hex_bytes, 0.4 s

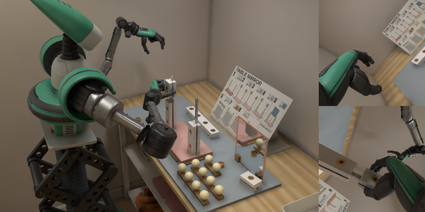R 28 781 1538, 78 19 60, -61 -1 79, 44, tips 14 17 124, 23 76 125, 6 76 125, -10 43 56, -22 42 51. L -39 680 1815, 31 94 15, -94 32 -7, 64, tips 15 -7 124, 24 -86 125, 6 -87 125, -10 -40 66, -22 -39 59. Base. Camera 1026, -1 49 87, 100 2 0

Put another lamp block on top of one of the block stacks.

9187F6837800800800B1C80080080080080080080080080080080080080080080080080080080080080054F800800800800800800800800800800800800800800800800800800
